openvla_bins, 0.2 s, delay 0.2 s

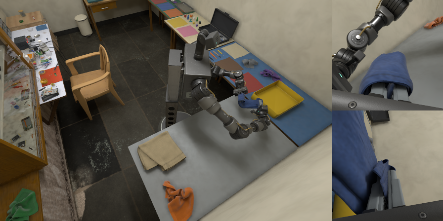R 805 -76 1374, 19 -81 56, -1 -57 -82, 4. L 644 -91 1368, -19 81 -55, -78 22 59, 4. Base. Camera 2038, 1 -56 -83

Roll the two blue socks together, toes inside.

124 117 111 127 135 123 9 128 128 128 128 128 128 9 128 128 128
